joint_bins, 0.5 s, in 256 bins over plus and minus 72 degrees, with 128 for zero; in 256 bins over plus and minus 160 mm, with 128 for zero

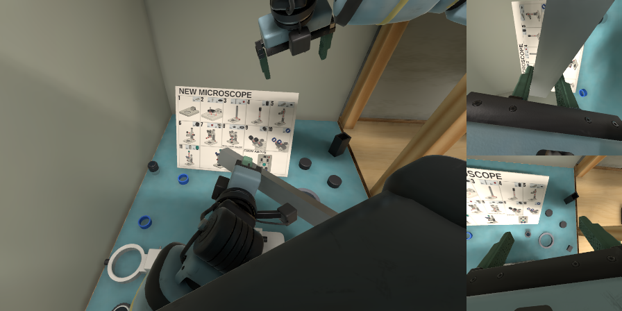R joints 138 52 -105 107 -98 105 -114, 487 -357 443, 28 -44 -85, -35 -87 33, 110. L joints 41 -10 -66 114 -18 -77 -68, 387 -188 279, 76 -53 -39, -18 40 -90, 36. Torso joints 485. Base. Head -26 47. Camera 128 -35 647, 61 -30 -73, -44 -90 0

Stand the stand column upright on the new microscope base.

128 128 128 128 128 128 128 255 138 125 123 128 138 113 170 59 128 128 128 128 128 128
